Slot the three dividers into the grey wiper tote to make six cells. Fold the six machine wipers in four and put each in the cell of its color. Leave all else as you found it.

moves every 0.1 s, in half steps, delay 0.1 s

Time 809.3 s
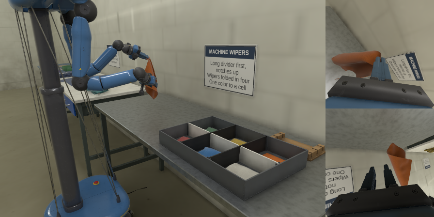C516 R482572634532546583406501535026e385549567 L471531687580542542558430458002e358550663

R479496509503510497500 L500498497500484500500
R478496510503512495500 L500498497500482500500
R476496509503512495500 L500498497500480500500
R476496509502512496500 L500498497500480500500
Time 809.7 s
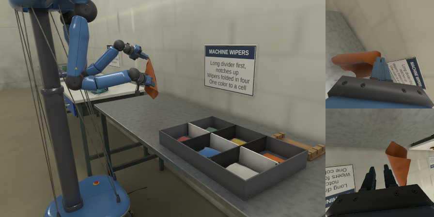C516 R477571636540543581410503543026e377546561 L471530686574542553563430467002e362550662

R476496509502512496500 L500496497498482501500
R476498509503512495500 L500498497498482501500
R479498509503512495500 L500498497500480500500
R479496509502512496500 L500498497501480502500
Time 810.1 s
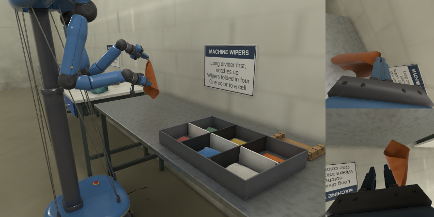C516 R472571638549540577415505552026e372543553 L471530685565542563568430477002e368549660

R478498510502512496500 L500498497501482502500
R479498512503512495500 L500498497500482500500
R480496514505512496500 L500498497500482500500
R484496515505510496500 L500498497500482500500
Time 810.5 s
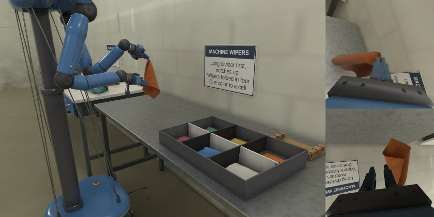C516 R467570640558537573420507560026e374541543 L471529685555542572570430487002e374547658

R487498516502510496500 L500498497500484500500
R488500517502510496500 L500498497498486501500
R491498520503510497500 L500498500498486501500
R492498522503512497500 L500498500500484500500
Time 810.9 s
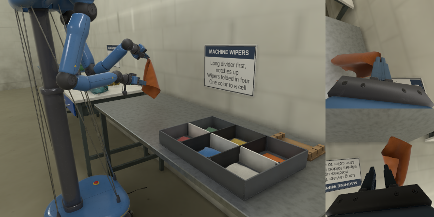C516 R464570644564533569425508565026e382542538 L471529684546542578572431495002e379545656

R493496526503514495500 L500498497500484500500
R493496529505516493500 L500498497500482500500
R491496530505516493500 L500498497500480500500
R491496530503514495500 L499498496500480500500
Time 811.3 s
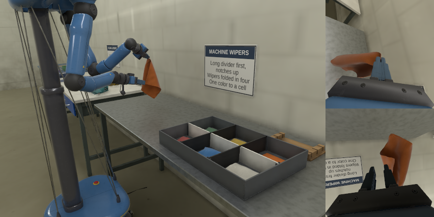C516 R462569650572528563433509573026e393544540 L472529684535542584572430505002e384543653

R492496532503514495500 L499498496500482500500
R493496529503514495500 L500496497499482498500
R492498525502512496500 L500498497499484498500
R494498521502510496500 L500498497500488500500
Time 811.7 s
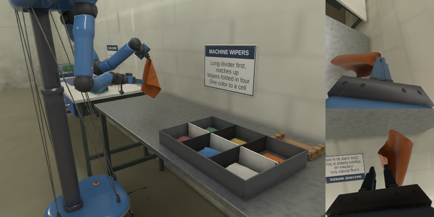C516 R460568657580524556441510580026e399547547 L472528683523542588570430515002e390540651

R495498517502508496500 L500498497498490501500
R494498512502506499500 L499498498498490501500
R496500508500504500500 L499498498500494500500
R498500507500502500500
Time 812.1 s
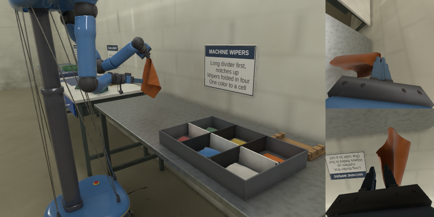C516 R459568660583521551446510584026e401549551 L472528682516542589569430520002e393538650

L500500500500498500500
hold
hold
hold
